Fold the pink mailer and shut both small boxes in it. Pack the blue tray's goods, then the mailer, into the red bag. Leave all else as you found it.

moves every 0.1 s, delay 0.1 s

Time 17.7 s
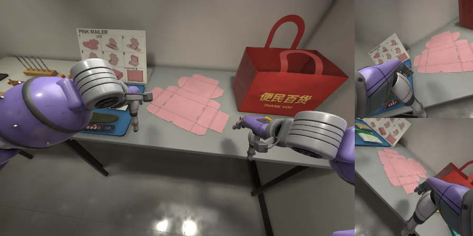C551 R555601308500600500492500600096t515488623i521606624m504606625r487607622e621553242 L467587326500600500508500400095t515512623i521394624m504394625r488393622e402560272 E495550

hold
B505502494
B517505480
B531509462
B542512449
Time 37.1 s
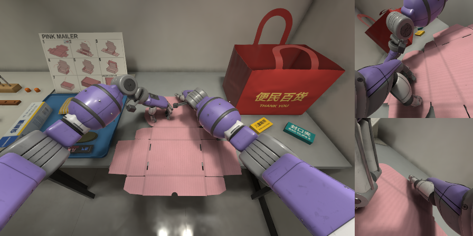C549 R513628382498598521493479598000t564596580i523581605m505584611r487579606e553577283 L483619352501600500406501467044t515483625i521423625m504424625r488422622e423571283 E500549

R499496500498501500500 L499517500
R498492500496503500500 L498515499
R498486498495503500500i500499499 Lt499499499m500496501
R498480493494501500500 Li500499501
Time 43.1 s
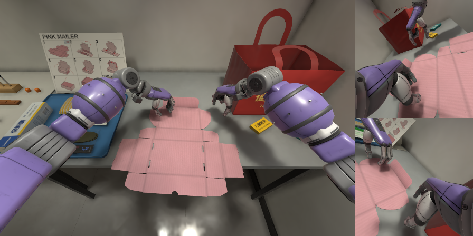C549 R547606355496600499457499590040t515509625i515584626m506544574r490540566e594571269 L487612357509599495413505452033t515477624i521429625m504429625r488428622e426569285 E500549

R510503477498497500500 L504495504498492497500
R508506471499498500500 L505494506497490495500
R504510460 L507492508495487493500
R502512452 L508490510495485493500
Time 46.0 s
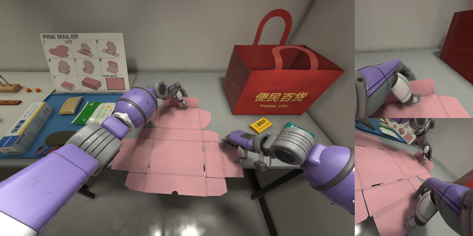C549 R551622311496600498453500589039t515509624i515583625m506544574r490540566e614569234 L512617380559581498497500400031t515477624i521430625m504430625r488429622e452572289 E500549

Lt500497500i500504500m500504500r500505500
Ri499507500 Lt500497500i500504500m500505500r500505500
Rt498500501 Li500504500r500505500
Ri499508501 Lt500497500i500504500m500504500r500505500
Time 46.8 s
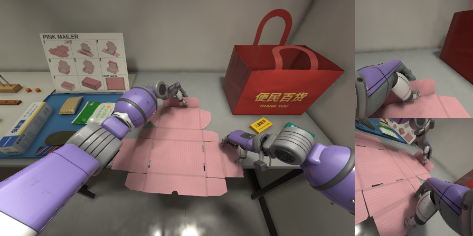C549 R551622311496600498453500589041t515510625i514587626m506544574r490540566e614569234 L512617380559581498497500400012t515469624i521440625m504442625r488443622e452572289 E500549

Rt503535493i504465493 Lt500496500i500505500m500505500r500505500
Rt502527495i503472495m500500497r500500497 Lt500496500i500505500m500504500
Rt501505499i501494499m500500497r500500497 Lt500496500i500501500
Rt498481505i497518505m500500502r500500503 Lt500496501i500499500
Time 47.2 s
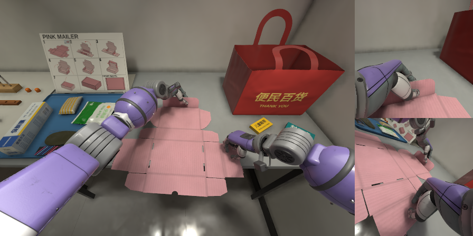C549 R552623310496600497453501589000t517536620i518557621m506544571r490540563e614569234 L512617380559581498497500400002t515464624i521445626m504448625r488449622e452572289 E500549

Rt497470505i497528505m500500502 Lt500499500i500503499r500502500
R500506499499500500500t497463503i497534503m500500502r500500504 Lt500493497i500508497m500503498r500504500
Rt498465500i498532500m500500502 Lt501487494i499511496m500505497
R502509498t499472498i499525498 Lt501484494i499511496m500505497r500503498
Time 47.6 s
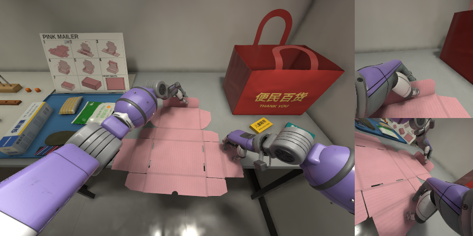C549 R551622311495600498453500588026t515518624i515576625m506544572r490540565e614569234 L512617380559581498497500400000t516463624i521446626m504448625r487451622e452572289 E500549

Rt501480497i500507499m500500502 Lm500504498r501504498
Rt502485498i501491501 Lr501503499
Rt502494499i501486502 Lr501502499
Rt500512502i501483502 Lt501485494r500503499
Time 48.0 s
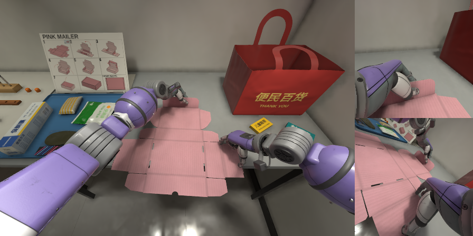C549 R551623311496600498453500588064t515492622i514599623m506544574r490540566e614569234 L512617380559581498497500400000t516462624i521447625m504450625r488452622e452572289 E500549

Rt499516502i501481502
Rt499520501i501480501
Rt500519500i501482500 Le496496503
Rt500517500i501483500 Le493493504
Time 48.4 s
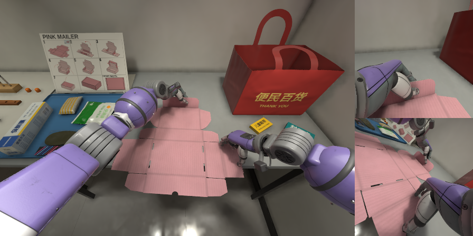C549 R551623311495600498453499588052t515500624i514590625m506544574r490540566e614569234 L512617380559581498497500400000t516462624i521448625m504450625r487452622e452572289 E500549

Rt501514500 Le493493505
Rt501511500 Le493492505
Ri502489500 L501499500e493493505
Rt501506500 L503491498501501500500e490496502
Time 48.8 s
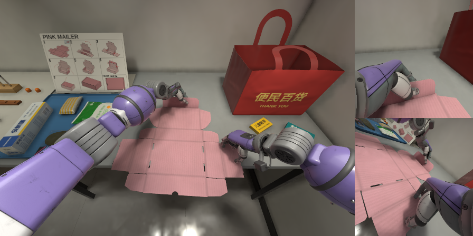C549 R551623311495600498453499588036t515512624i515583625m506544574r490540566e614569234 L512617380559581498497500400000t516462624i521448625m504450625r487452622e449569291 E500549

Ri502491499 L507483495502502500500r501504498e487499500
Rt500503500 L510478493503502500500e487499499
Ri501492500 L511476491503502500500e488499499
Rt500501501i500495501 L510474489504502499500e487501497
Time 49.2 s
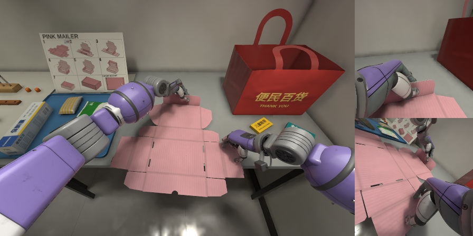C549 R552622311495600498454500589033t515514624i516579625m506544574r490540566e614569234 L514611379559581500495504400000t515462624i521448625m504449625r486451623e444567291 E500549

Rt500501501i500497501 L508471486504501499500e486504495
Rt500500501i501499500 L505467482505501499500i499507497r502507496
Ri501500500 L503465479505500499500
Rt500499500i500501500 L501466475505500499500
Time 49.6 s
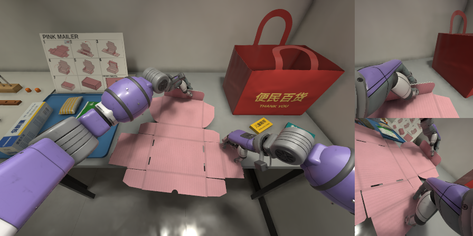C549 R551622311495600498453500589033t515513625i515578626m506544574r490540566e614569234 L516598373559581505493511401000t514463624i521450625m504449625r486449623e437568289 E500549

Rt500498500i500502500 L501467470505500499500
Rt500497500i500504500 L500472466506500499500
Rt500496500i499505500 L500476464509500499500i500505498m501504499
Rt500495500i499506500 L499479461511500498500
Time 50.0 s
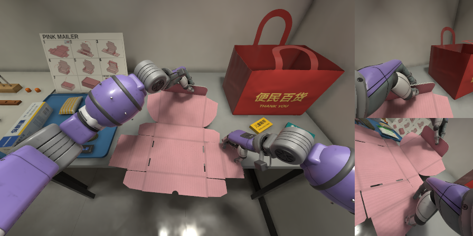C549 R551622311496600498453500588033t515513624i516579625m506544574r490540566e614569234 L516583362559579513493521403000t514463624i520450624m504449625r486449623e428570286 E500549

Rt500494500i499507500 L499481459513500498500e481514481
Ri499508500 L499484459514500499500e484515479
Rt500492501i499509501 L498487458515500499500e487520474
L498491457516500498500e489522470
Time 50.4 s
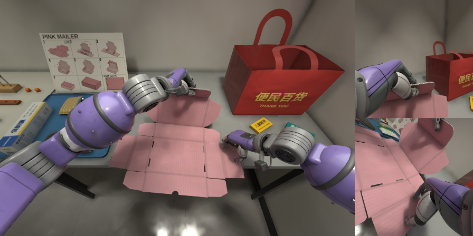C549 R551622311496600498453500588033t515514624i516579625m506544574r490540566e614569234 L515574345561574529493541409000t514463624i520450625m505449625r486449623e420576277 E500549

Rt501491500i499509500 L498495456516500498500t503483494i500504498r503509495
Rt501490500i500507500 L498499456516500499500
L499503456516500499500
Rt501491500 L499508456516500498500e495524451
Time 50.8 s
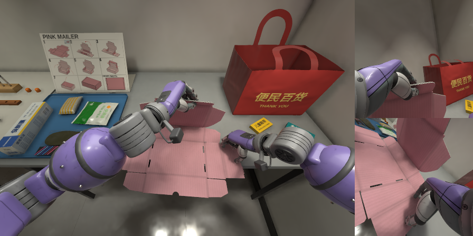C549 R551622311496600498453500588037t515512625i515584626m506544574r490540566e614569234 L513571326562564546494562422000t514463624i521450624m505449625r487449622e416586263 E500549

Rt501491500i499507500 L498512457516500498500t504483494i500504499r501508496e495522445
Rt501491499 L498516459516499498500e498519438
Ri499507499 L499519460516499498500e499513435
L500520465515500499500e503508438
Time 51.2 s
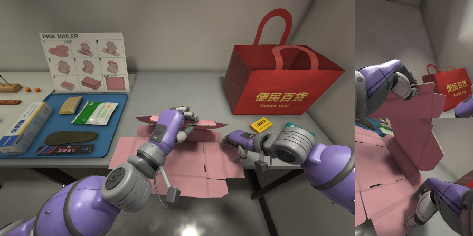C549 R551622311495600498453500588042t515507625i515584626m506544574r490540566e614568234 L511574308563548560496580440000t514463624i521450625m505449626r487448623e413595239 E500549

Rt500499500 L500521471513500499500e505505445
Rt500501500 L500523475511500500500e498499467
Rt500502500 L500528473512500500500e488493492
Rt500503500 L500531472515500499500
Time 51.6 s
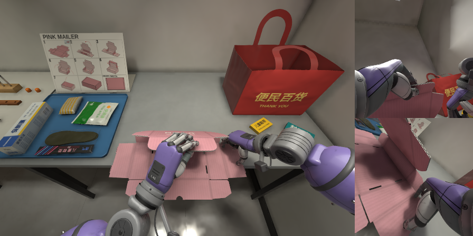C549 R551622311495600498453500588046t515503624i515585625m506544574r490540566e614569234 L511582294564534569497591458000t514463624i521450625m505449625r487449622e412597218 E500549

Rt500504500 L500530476515501498500
Rt501505501i500504501 L500528480513501499500
Rt501506501 L500528483512501499500t504483494i499503499r502509495
Rt501507501 L501526485511501499500
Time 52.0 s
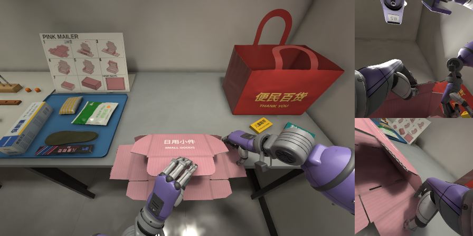C549 R551622310495600498453500588046t514504624i515586625m506544574r490540566e614568234 L510593283564517575498598479000t514463624i521450625m505449625r487449622e408595221 E500549

Rt502508500i501503500 L502516492
Rt503508500 L502504501500500500500
Rt503509500i500502500 L502486513492499500500
Ri500501500 L502473523484499501500
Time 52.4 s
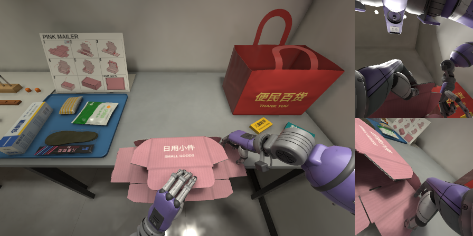C549 R552622311496600498453500588044t514507624i515587626m506544574r490540566e614568234 L510599279565509576499599489000t515463624i520450625m505449625r487449621e410596222 E500549

Rt503508500i500500499 L502468529481500502500
Rt503509500i500499500 L503469530482500501500
L503475526485500500500
Rt504509500i500498500 L501479524487500500500t505483494m500504498r502507497
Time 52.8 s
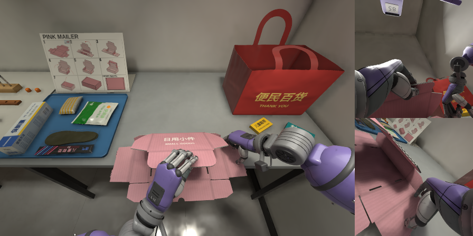C549 R552622310496600498453500588043t514508624i515588625m506544574r490540566e614568234 L510587290564528572497594466000t515463624i520450625m505449625r487450621e410595219 E500549

Ri500497500 L501481525488500500500e512507512
Rt504509500 L502481530487499500500e502502542
Ri500496501 L503482535485499501500e500497558
Rt505509500i500495501 L504485539483500502500
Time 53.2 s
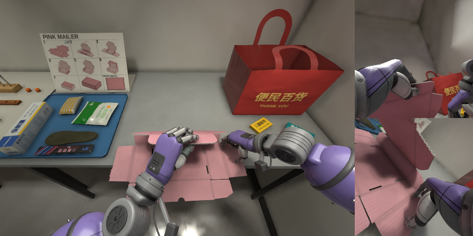C549 R552622311496600498453500588042t515509624i515587625m506544574r490540566e614569234 L511577300564541565497586449000t515462624i520449625m504449625r488450621e414598225 E500549

Rt504508500 L504488540483500501500
Ri500495500 L504491542483500501500
L504492544483500501500
Rt503506500 L504495545483500501500e507476550
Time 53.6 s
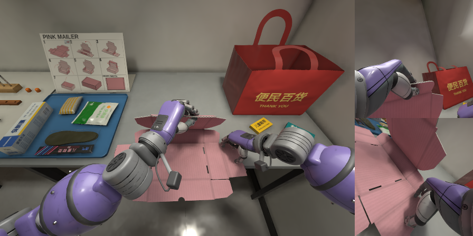C549 R552622311496600498453500588039t516512624i515586626m506544574r490540566e614569234 L512572317563557553495571430000t516462624i520449625m504449625r488450621e415593251 E500549

Ri500494500 L504499544483500501500e507475544
Rt503505500 L504503544482500501500e509476538
L504506541484499500500t503484494i500506498r501505497e510479530
Ri501493500 L503505528489499500500e507487519
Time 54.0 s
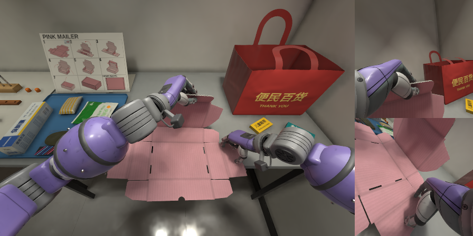C549 R552622311496600498453500588039t516511624i515586625m506544574r490540566e614569234 L514571335561570537493551414000t516462624i520448626m504449625r488451621e418582271 E500549

Rt503505500
Li499507497r500503498
Rt502505500i500493500
Rt502504500i500492500 Lt502487495i500505498r500503499
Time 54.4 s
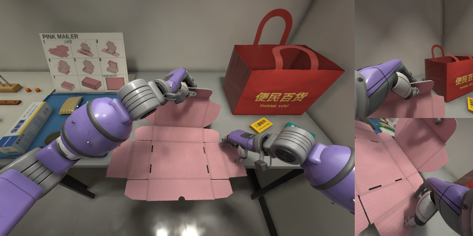C549 R552622311496600498453500588039t516511624i515586625m506544574r490540566e614569234 L514572342561573530493543410000t516462624i521448626m504449625r488451620e420578276 E500549

L501501500t501495498i500502499m500501499r501501500
Lt500501500i500499500m500499500r501500500
Lt500501500i500499500m500499500r500499500
Lt500501500i500498500m500498500r500499500
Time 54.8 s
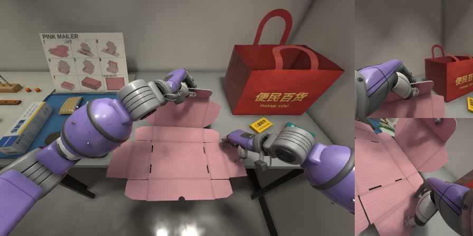C549 R551622311496600498453500588039t516511624i515585625m506544574r490540566e614569234 L514572342561573530493543410000t515463624i521448625m504448625r488450621e420578276 E500549

Ri501492500 Lt501502500i500497500m500498500r500498499
Rt503503500 Lt501505500i500494500m500494500r500496499
Rt502503500 Lt500510500i500488500m500487500r500490500
Ri500492500 Lt499514500i500484500m500484500r500485501
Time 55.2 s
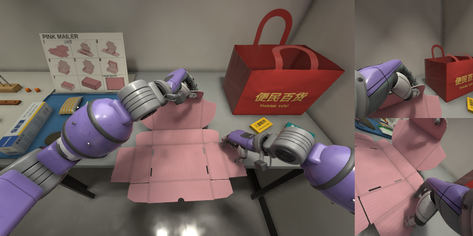C549 R551622311496600498453500588039t517511624i515585625m506544574r490540566e614569234 L514572342561573530493543410006t516466624i521444625m504445625r488447620e420579275 E500549

Lt499517500i500482500m500483500r500483501
Lt500518500i500483500m500482500r500482501
Rt502503501 Lt500513500i500487500m500486500r500487501
Ri501492501 Lt500506500r500488500
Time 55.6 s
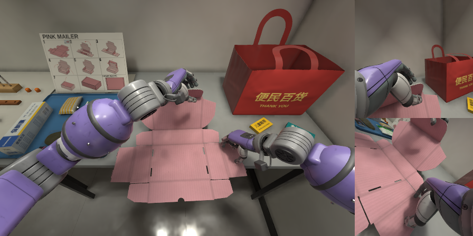C549 R551622311496600498453500588039t516510624i515584625m506544574r490540566e614569234 L514572342561573530494543410046t515485624i521423625m504424625r488427622e420579275 E500549

Lt500501500
Rt502502500
hold
hold
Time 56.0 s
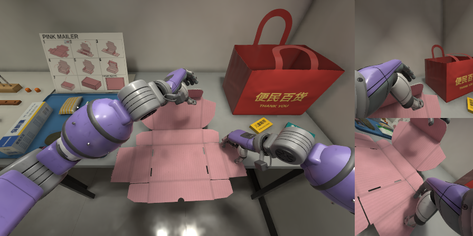C549 R551622311495600498453499588038t517510624i515583626m506544574r490540566e614569234 L514572342561573530494543410059t515491624i521416625m504416625r488415622e420579275 E500549

Rt502502500i501494499
Rt502501500i501495499
hold
Rt501501500 L500500501
Ri500496500 L497496499
Rt501500500i500497500 L492491497
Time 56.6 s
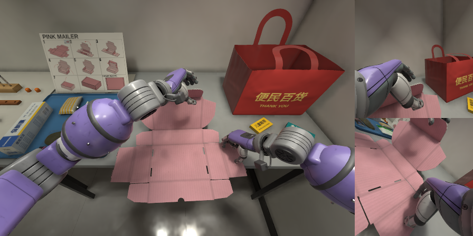C549 R551622311496600498453500588038t517510624i515582625m506544574r490540566e614569234 L514572342561573530494543410059t515491624i521416625m504416625r488415622e420579275 E500549

L487484494
L482478493
Rt501500501i501498501 L480474496
R501506498 L481472499
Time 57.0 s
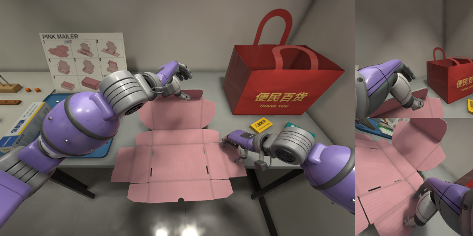C549 R551622311496600498453500588038t516510624i515582625m506544574r490540566e614569234 L508564339561573531494543410059t515491624i521416625m504416625r488415622e415575275 E500549

R501491498t500500501 L488481501
R500474498t500499500i500498500 L496493501
R500474500t499499500i500501500
R500489500t498499500i499503500
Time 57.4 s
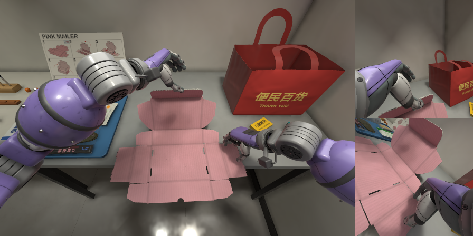C549 R551615310496600497453501589037t517510625i516581626m506544574r490540566e615566235 L503557339561573530494543410059t515491624i521416625m504416625r488415622e411570276 E500549

hold
hold
Rt500500499
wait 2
R501500499
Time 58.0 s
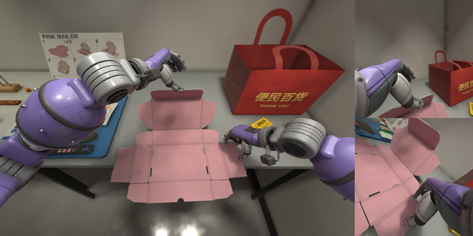C549 R551614310496600497453501588039t515510624i515584626m506544574r490540566e616565235 L503557339561573530494543410059t515491624i521416625m504416625r488415622e411570276 E500549

hold
R500500499
hold
R500500500
B496500500
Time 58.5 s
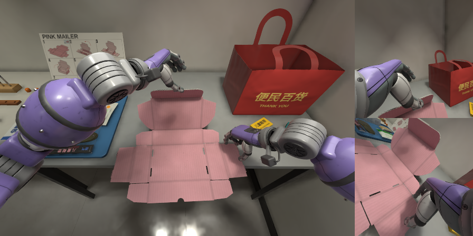C549 R552614310496600497453501588039t515509624i515584626m506544574r490540566e616565235 L503558339561573530494543410059t515491624i521416625m504416625r488415622e411570276 E500549

B485500500
B469500500
B457500501
B453500501
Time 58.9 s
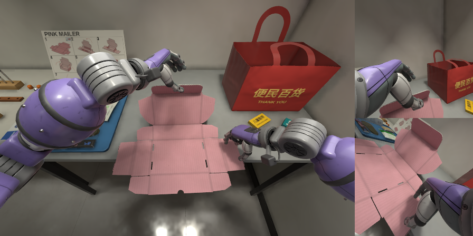C550 R552614309496600496453501588039t515509624i515584626m506544574r490540566e616565237 L503558339561573530493542410059t515491624i521416625m504416625r488415622e411570278 E500549

B458500500
B470500500
B488500500
hold
